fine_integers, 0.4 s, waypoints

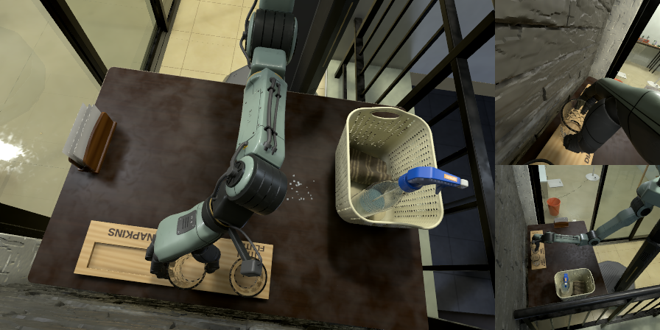R 653 503 824, 19 32 -93, 85 -52 0, 61, tips 20 14 148, 28 95 150, 5 94 150, -16 88 145. Base. Camera 586 552 1401, -25 -27 -93, -83 56 6
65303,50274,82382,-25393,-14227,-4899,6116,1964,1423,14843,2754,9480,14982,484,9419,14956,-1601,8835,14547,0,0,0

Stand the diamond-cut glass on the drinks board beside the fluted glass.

65392,50093,80087,-25398,-14262,-4921,4620,2013,2423,14792,2704,8830,14932,534,9068,14906,-1606,8875,14547,9,0,-9
